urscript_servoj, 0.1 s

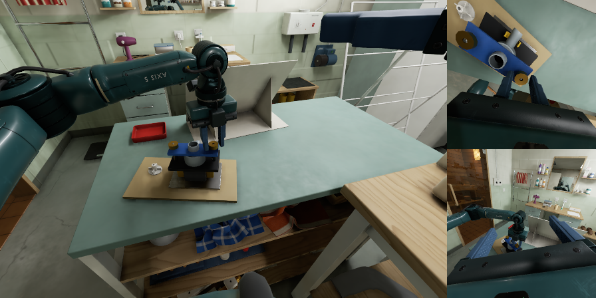R joints 69 31 -7 138 -107 84 13, 361 -93 438, 63 78 -7, 75 -58 32, 110. L joints 96 25 -86 84 -85 97 90, 507 94 137, 0 -1 -100, 51 -86 1, 34. Torso joints 357. Base. Camera 114 12 437, 77 11 -62, 14 -99 0
servoj([1.1967, 0.5366, -0.1298, 2.4077, -1.8754, 1.4698, 0.2280]) # right
rq_move(0) # right
servoj([1.6840, 0.4327, -1.5051, 1.4584, -1.4775, 1.6873, 1.5683]) # left
rq_move(177) # left
set_torso([0.357])
set_base([0.000, 0.000, 0.0000])

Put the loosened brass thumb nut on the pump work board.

servoj([1.6735, 0.4343, -1.4895, 1.4639, -1.4914, 1.6943, 1.0571]) # left
set_base([0.000, 0.000, 0.0001])
